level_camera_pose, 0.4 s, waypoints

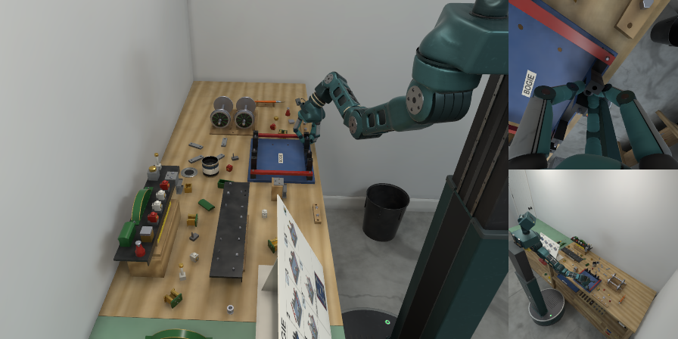R 219 799 1326, 1 100 2, 100 -1 -2, 10, tips 0 -23 152, 7 4 153, -7 4 153. Base. Camera 854, 1 58 82, 100 -1 0
R555700581501600502600499498010t500500500i500500500m500500500 B500500500

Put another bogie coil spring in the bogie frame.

R554702582501600502600499498000t500503499i496497498m504497498
